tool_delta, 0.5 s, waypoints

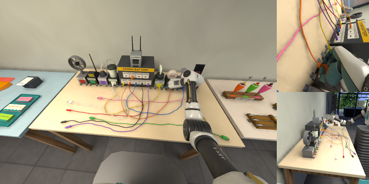R 267 550 550, 8 83 56, -100 5 7, 5, tips 18 33 106, 18 62 108, 6 44 74, -10 40 66, -22 39 59. Base. Camera 582, 0 74 68, 100 1 0

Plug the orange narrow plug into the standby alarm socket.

R502500479500500500499t500500500i500500500m500500500r500500499l500500501 B500500500
